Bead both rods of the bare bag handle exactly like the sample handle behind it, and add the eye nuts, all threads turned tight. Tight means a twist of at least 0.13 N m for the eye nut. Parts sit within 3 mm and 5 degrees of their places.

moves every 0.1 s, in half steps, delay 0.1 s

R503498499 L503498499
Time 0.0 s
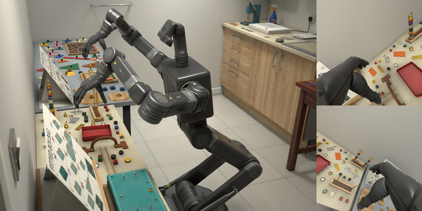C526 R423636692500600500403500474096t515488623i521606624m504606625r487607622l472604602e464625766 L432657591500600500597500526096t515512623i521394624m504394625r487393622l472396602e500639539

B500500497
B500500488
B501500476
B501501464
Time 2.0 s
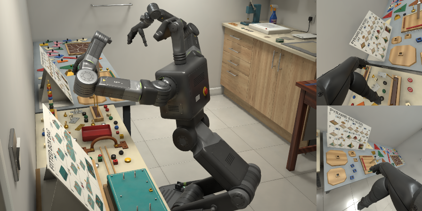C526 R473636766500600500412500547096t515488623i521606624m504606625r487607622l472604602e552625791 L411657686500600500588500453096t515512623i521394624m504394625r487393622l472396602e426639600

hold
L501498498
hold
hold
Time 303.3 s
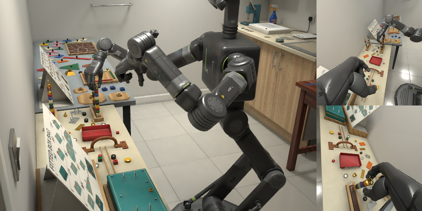C526 R424670669501600500464500407028t515525624i523568625m506568626r490540566l478539560e498652701 L480622560523592532584498446029t515484624i515422625m506456574r490459566l478461559e542625501

hold
R503498502500498500500
hold
hold
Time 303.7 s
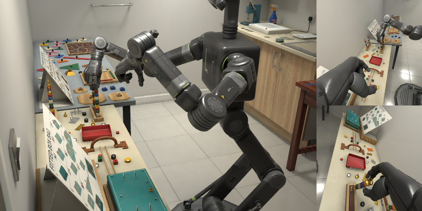C526 R424669669500600500476500403028t515525624i523568625m506568626r490540566l478539560e497650701 L480622560523592532584498446029t515484624i515422625m506456574r490459566l478461559e542625501

Rt500505500i500496500m500494499
R503498499
R503498499500502500500i500496500m500495500
R503498499t500504500i500496500m500496500
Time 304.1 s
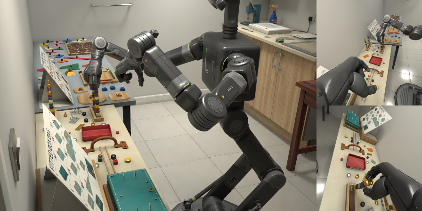C526 R424669669500600500476500403019t515529624i523564625m506563625r490540566l478539560e497650700 L480622560523592532584498446029t515484624i515422625m506456574r490459566l478461559e542625501

R502498501500502500500i500496500m500496500
R502498501500502500500t500501500i500495500m500498500
R502498501500504500500t501503499i500499499m500499499l501500499
R502498501500506500500t501508498i499498499m500497499r500500498l501501498
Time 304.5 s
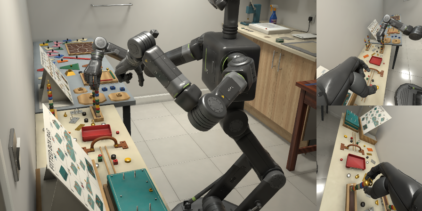C526 R424669669500600500475500403016t515530625i524561626m506561626r490540566l478539560e497650700 L480622560523592532584498446029t515484624i515422625m506456574r490459566l478461559e542625501

R502500501500522500500t501512497i499496499m500495498r500500497l501500497
R503498502500542500500t501511497i499496499r500500497l501500497
R503498502500570500500t502511497i499494498m500494497r500500497l501500497
R504498500502592501500r500500497
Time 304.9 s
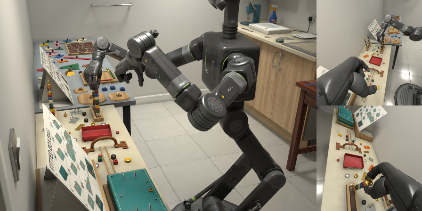C526 R424669669500600500457500410014t514532624i524562625m506561625r490540563l479539557e501656702 L480622560523592532584498446029t515484624i515422625m506456574r490459566l478461559e542625501

R503500499502604501500r500500497l500500498e537556489
R503498499500606500500m499494498r500500497l500500498
R501498498498606499500
R501498498500606500500r500501497l500501498
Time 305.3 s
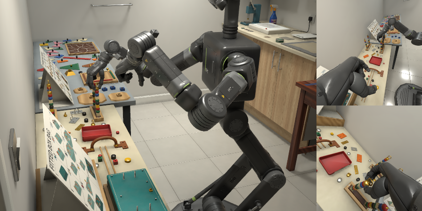C526 R424670669500600500409500459014t515532624i523561625m506560625r490540559l479539554e506665698 L480622560523592532584498446029t515484624i515422625m506456574r490459566l478461559e542625501

R501498498500604500500
R503498499500606500500
R503498499500606500500m500495498r500501499l500501499e478486446
R503498499501608498500
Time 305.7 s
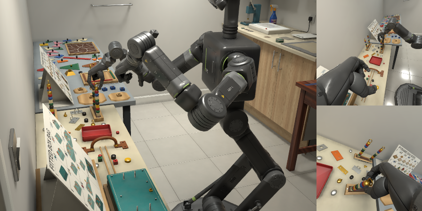C526 R424670669500600499402500520014t515532624i523561625m506560625r490541557l479540552e506667691 L480622560523592532584498446029t515484624i515422625m506456574r490459566l478461559e542625501

R500498500501608498500e466462439
R500498500501604498500r499501499l500501499e469458422
R499496502503590499500e480462403
R502498501501570498500e491468396
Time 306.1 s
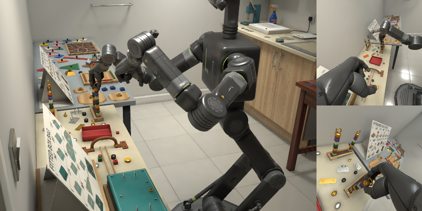C526 R424670668500600499440500580014t515532624i523561625m506560625r490542556l478541551e501661679 L480622560523592532584498446029t515484624i515422625m506456574r490459566l478461559e542625501

R504498500501542498500
hold
hold
R501498503500500500500
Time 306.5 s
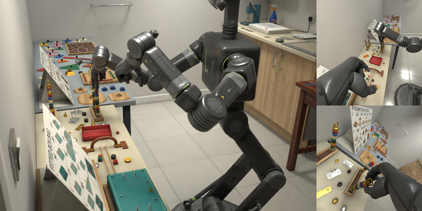C526 R424670668500600500469500595014t515532624i523561625m506560625r490542556l478542551e499657665 L480622560523592532584498446029t515484624i515422625m506456574r490459566l478461559e542625501

hold
R502498501
Rt501509498i500496499m500496499r500501500
Rt500503499i500498499m500498499
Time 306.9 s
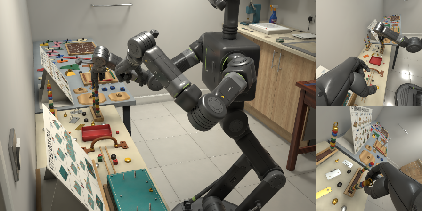C526 R424670668500600500469500595014t515532624i524562625m506561625r490542556l478542551e499657665 L480622560523592532584498446029t515484624i515422625m506456574r490459566l478461559e542625501

R503498502500498500500t500499500i500501500m500501500r500499500
Rt500499500r500499500
R501498503500496500500t500498500i500502500m500502500
R501498503500480500500t500498500i500502500m500502500e504510521
R502498504500460500500t500495500i500504500m500506500r500500501l500500501e509524540
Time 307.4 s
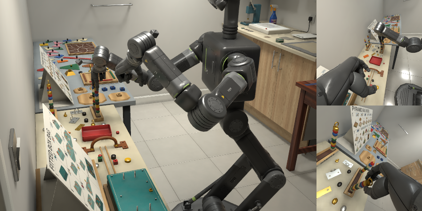C526 R424670668500600500468500595018t514530624i524563625m506562625r490542556l478542551e500657665 L480622560523592532584498446029t515484624i515422625m506456574r490459566l478461559e542625501

R504498505500432500500t500497500i500504500r500499502l500498504
R502500504498410499500r500499506l500499503
R502498504497398501500t501499500l501499504e526540568
R501496503499396502500e519522603
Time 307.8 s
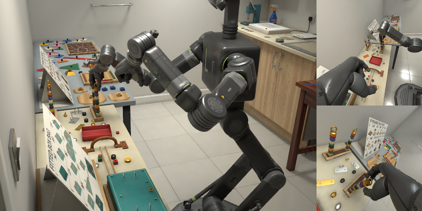C526 R424670668501600500426500567026t514526624i524568625m506568625r490540560l478541554e504666678 L480622560523592532584498446029t515484624i515422625m506456574r490459566l478461559e542625501

R502498504499396502500r500500502e512504615
R502498504500394500500r500500502l500500502
R502500504498394499500r500500502
R502498501498396499500r500500502l500500502
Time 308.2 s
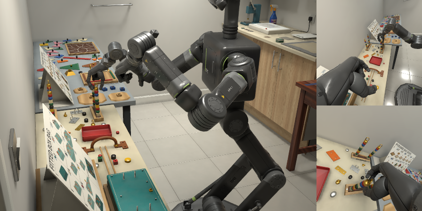C526 R424670669500600501401500511027t515526624i524568625m506568626r490540563l478540556e506667694 L480622560523592532584498446029t515484624i515422625m506456574r490459566l478461559e542625501

R501498503498394499500r500500502
R501496503497396501500r500500502
R500496504497394501500l501499501
R501498503498398499500
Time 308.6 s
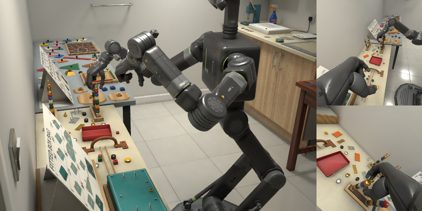C526 R424670669500600501423500436027t515526624i524568625m506568626r490540566l478540558e504660704 L480622560523592532584498446029t515484624i515422625m506456574r490459566l478461559e542625501

R501496503498410499500
R502496501498426499500l500500501
R502496501499456502500
R503496499499480502500
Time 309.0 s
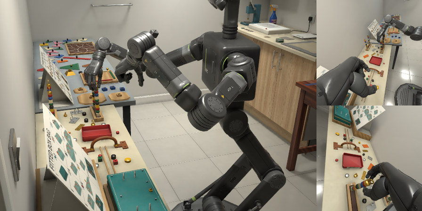C526 R424670669500600500466500406027t515526624i524568625m506568625r490540566l479539559e498652703 L480622560523592532584498446029t515484624i515422625m506456574r490459566l478461559e542625501

hold
hold
hold
R502500501500502500500t500505500i500496500m500495500
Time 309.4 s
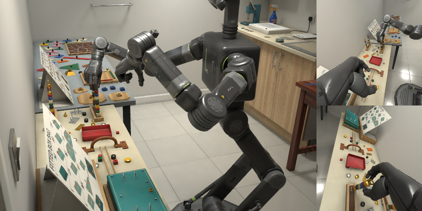C526 R424669669500600500475500403027t515526624i524568625m506568626r490540566l478539560e497650703 L480622560523592532584498446029t515484624i515422625m506456574r490459566l478461559e542625501

hold
R502498501500502500500i500495500m500495500
R502496501500502500500t500504500i500495500m500494500
Rt500504500i500495500m500494500
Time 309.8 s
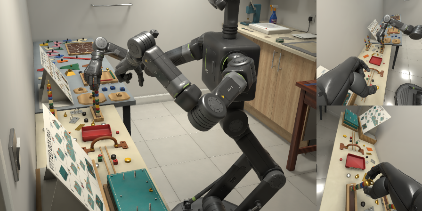C526 R424670669500600500474500404018t515530624i524563625m506563626r490540566l478539560e497650703 L480622560523592532584498446029t515484624i515422625m506456574r490459566l478461559e542625501

R502498501500502500500t500499500i500499500m500499499
R502498501500504500500t500504498i499499499m500498498r500500499l501500499
R502500501500506500500t500509497i499497498m500497497r500500497l501500497
R502498501500520500500t501512497i499495499m500495498
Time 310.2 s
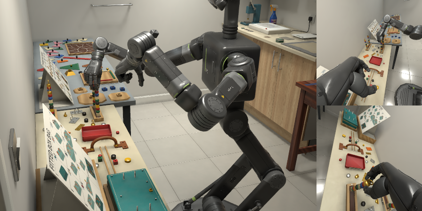C526 R424669669500600500472500404016t515531624i524562625m506561625r490540566l479539559e497650703 L480622560523592532584498446029t515484624i515422625m506456574r490459566l478461559e542625501

R502498501500542500500i499495499r500500497l501500497
R503498502500570500500r500500497l500500498
R504498500500590500500t502509497l500500498e536556502
R504498500500602500500m500494498r500500497l500500498
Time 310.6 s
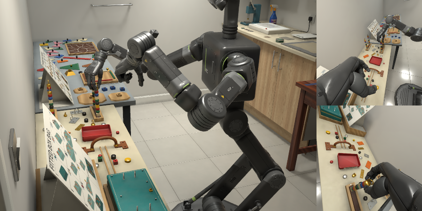C526 R424670669500600500442500419014t515532624i524562625m506561625r490540562l479540556e501656704 L480622560523592532584498446029t515484624i515422625m506456574r490459566l478461559e542625501

R503498499500604500500l500501498
R501498498500604500500m500495498r500501497l500501498
R501498498500604500500
R501498498500604500500r500501498l500501498
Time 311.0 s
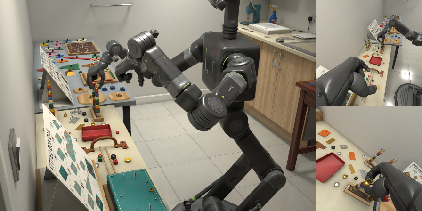C526 R424670669500600500403500476014t515532624i524561625m506561625r490541559l478541553e506665702 L480622560523592532584498446029t515484624i515422625m506456574r490459566l478461559e542625501

R503498499500604500500
R501498498501604498500
R501498498501604498500r500501499l500501499
R501498498501604498500
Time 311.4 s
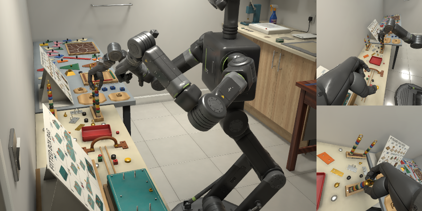C526 R424670668500600499411500545014t515532624i524561625m506561625r490541557l478541552e505666691 L480622560523592532584498446029t515484624i515422625m506456574r490459566l478461559e541625501

R502498501501602498500
R502496501501590498500r499501499e480464403
R502496501501570498500e490468397
R503500499501542498500
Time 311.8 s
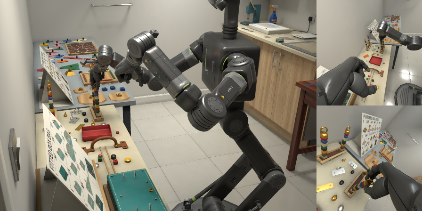C526 R424670668499600499460500592014t515532624i524561625m506561625r490543556l478542551e500659669 L480622560523592532584498446029t515484624i515422625m506456574r490459566l478461559e542625501

R504498500
hold
hold
hold
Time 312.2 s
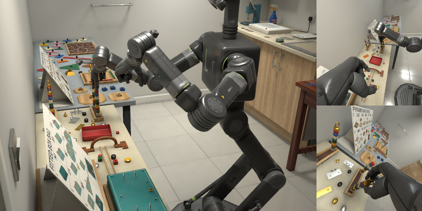C526 R424670668500600500467500594014t515532624i524561625m506561625r489543556l478542551e500658666 L480622560523592532584498446029t515484624i515422625m506456574r490459566l478461559e542625501

Rt501507499i499496499m500497499
R502498501500498500500t500502500i500499500m500499500
Rt500499500i500501500m500501500
R501498503500494500500i500501500m500501500
R501498503500478500500t500498500i500502500m500502500e503510523
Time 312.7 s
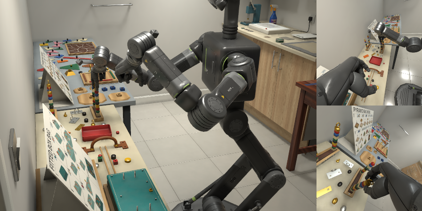C526 R424670668500600500465500594017t515531624i524563626m507562626r489543556l478542551e500658667 L480622560523592532584498446029t515484624i515422625m506456574r490459566l478461559e542625501

R503498502500458500500t500497500i500502500m500502500
R502500504498432499500t500496500i500504500m500504500e517536554
R502500504498410499500t500498500
R502498504500398500500e523536576
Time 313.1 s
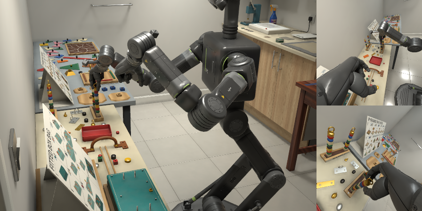C526 R424670668500600500430500572024t515527624i524567626m507566626r489543556l478542551e503664676 L480622560523592532584498446029t515484624i515422625m506456574r490459566l478461559e542625501

R503496502499396502500t500499500m500502500r500498503l500500503e520522590
R502498504500398500500r500498506l500499504
R502498504498396499500r500499504l501497506
R502498504498396499500r500500502l501498503
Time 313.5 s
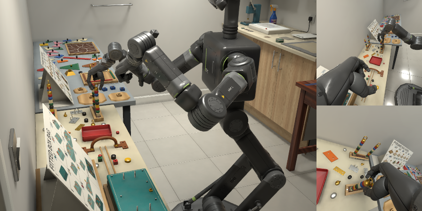C526 R424670668500600501402500518026t515527624i524568626m507568626r490541560l478541554e506667689 L480622560523592532584498446029t515484624i515422625m506456574r490459566l478461559e542625501

R501498503497394501500r500500502
R501500503497396501500l500500502
R500498504497396501500r500500502
R501496503498396499500r500500502
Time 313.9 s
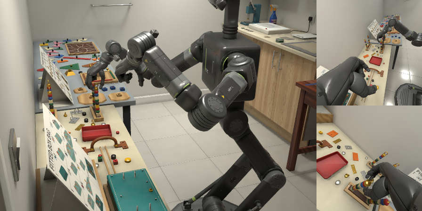C526 R424670668500600501414500449026t515526624i524568626m507568626r490541563l478540557e506665699 L480622560523592532584498446029t515484624i515422625m506456574r490459566l478461559e542625501

R501496503498398499500r500500502l501500501
R501496503498412499500r500500502
R501498503497432501500
R502496501499460502500r500500501l500499501
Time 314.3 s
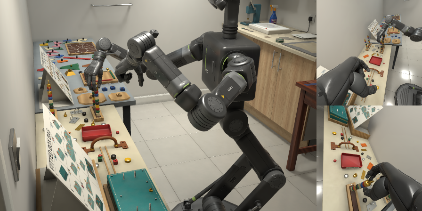C526 R424670669500600500466500406026t515526624i524568626m507568626r490541565l479540559e498652702 L480622560523592532584498446029t515484624i515422625m506456574r490459566l478461559e542625501

hold
R503498502500496500500
Rr500500501
R502498501
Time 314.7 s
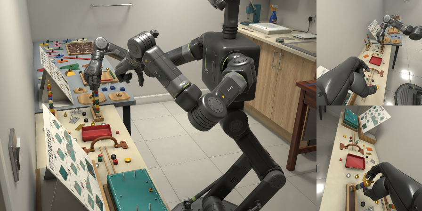C526 R424670669500600500474500403026t515526624i524568626m507568626r490540566l478539560e497650701 L480622560523592532584498446029t515484624i515422625m506456574r490459566l478461559e542625501

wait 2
R502498501500502500500t500502501i500496500m500496500
Rt500504501i500494500m500494500
R502498501500502500500t500504500i500494499
R502498501500502500500t500506500i500493500m500494500
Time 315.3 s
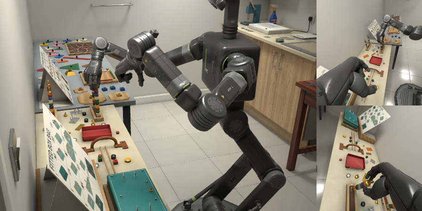C526 R424670669500600500473500404022t515528625i524565626m507565626r490540566l478539560e497651701 L480622560523592532584498446029t515484624i515422625m506456574r490459566l478461559e542625501

Rt500506500i500494500m500494500
R502498501500502500500t500502499i499499499m500498499
Rt501506498i499499499m500498498r500500499l501501499
R503500502500506500500t501511496i499497498m499496497r500500497l501500497
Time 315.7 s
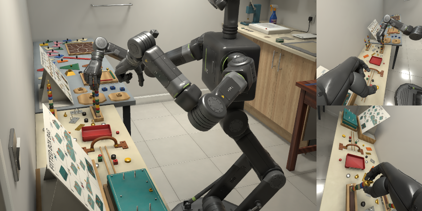C526 R424669668500600500472500404015t515530625i524560626m507561626r490540566l478539560e497651701 L480622560523592532584498446029t515484624i515422625m506456574r490459566l478461559e542625501

R503498502500522500500t501512496i499495498m499494497l501500497
R503498502500542500500r500500497l501500497
R502498501502568501500i499494498m500494498r500500497l501501497
R503498499502588501500e534554497
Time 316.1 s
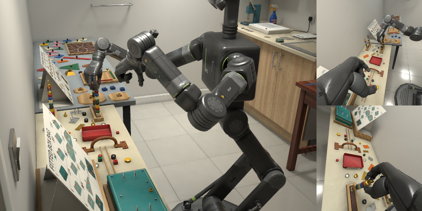C526 R424670669500600500454500411013t515533624i524561625m506561625r490540563l479539556e501656703 L480622560523592532584498446029t515484624i515422625m506456574r490459566l478461559e542625501

R503496499500600500500r500500497l500500498
R503496499500604500500l500500498
R503498499500604500500t502511497r500501497l500500498
R501498498500604500500
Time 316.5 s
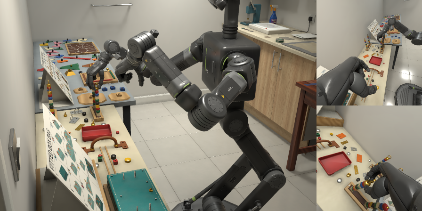C526 R424670669500600500409500459013t514532624i524560625m506561625r490540559l479540553e506665699 L480622560523592532584498446029t515484624i515422625m506456574r490459566l478461559e542625501

R501498498500604500500r500501498l500501498
R501498498500604500500
R503496499500602500500e479488444
R502496501501602498500r500501499l500501499e472474449
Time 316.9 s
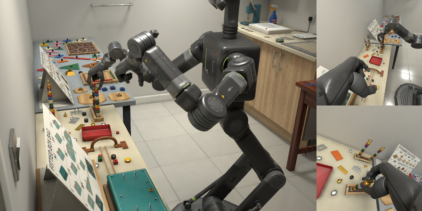C526 R424670668500600499404500528013t515532624i524560625m506561625r490541557l478541551e505666689 L480622560523592532584498446029t515484624i515422625m506456574r490459566l478461559e542625501

R502496501501604498500
R500496500501602498500
R500496500502590501500r499501499e480464403
R502496501503568499500e491472400
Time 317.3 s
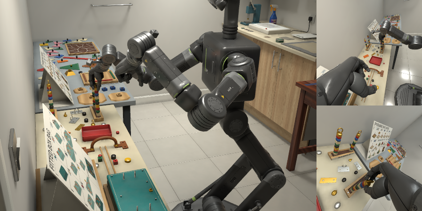C526 R424670668500600499438501578013t515532624i524560625m506561625r490542556l478542551e501661680 L480622560523592532584498446029t515484624i515422625m506456574r490459566l478461559e541625501

R505498499501538498500
R504500500501516498500
hold
hold
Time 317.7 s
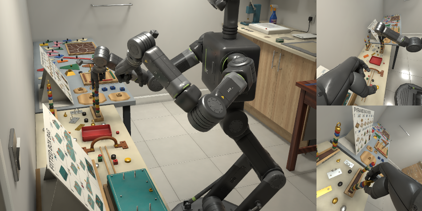C526 R424670668500600500466500594013t515532624i524560625m506561625r489543556l478542551e499658667 L480622560523592532584498446029t515484624i515422625m506456574r490459566l478461559e542625501

R502496501
hold
hold
R502496501
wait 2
Rt501505499i499497499m500497499
